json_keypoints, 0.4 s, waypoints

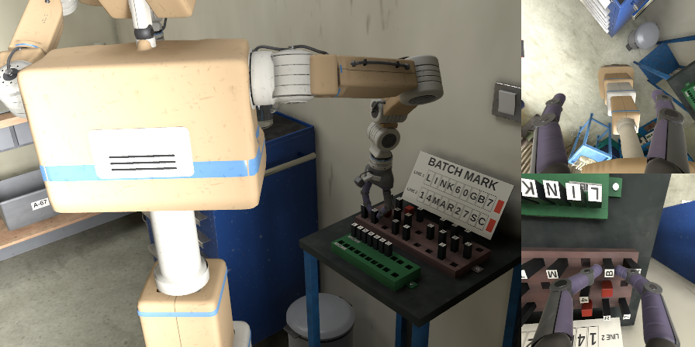R 318 -474 59, 8 7 -99, 76 64 10, 17, tips 0 -17 146, 0 16 147. L 398 99 388, 0 0 -100, 0 -100 0, 126, tips 0 75 146, 0 -74 147. Base. Camera -1059 -342 859, 89 11 -44, 9 -99 -8
{"right": {"points": [308.8, -482.3, 178.5, 303.9, -486.2, 57.3, 332.2, -462.3, 61.1], "thumb": [0.0, -17.4, 146.2], "index": [0.0, 16.5, 146.6]}, "left": {"points": [397.8, 98.3, 508.2, 397.6, 25.5, 388.1, 397.6, 171.6, 388.3], "thumb": [0.0, 74.6, 146.0], "index": [0.0, -74.1, 146.5]}, "base": [0.0, 0.0, 0.000]}

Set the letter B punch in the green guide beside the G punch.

{"right": {"points": [309.0, -482.3, 178.5, 310.6, -480.7, 58.1, 325.8, -467.9, 60.1], "thumb": [0.0, -12.4, 146.2], "index": [0.0, 11.5, 146.6]}, "left": {"points": [398.2, 98.3, 507.9, 397.8, 25.4, 387.8, 397.8, 171.5, 388.0]}, "base": [-0.1, -0.1, 0.000]}
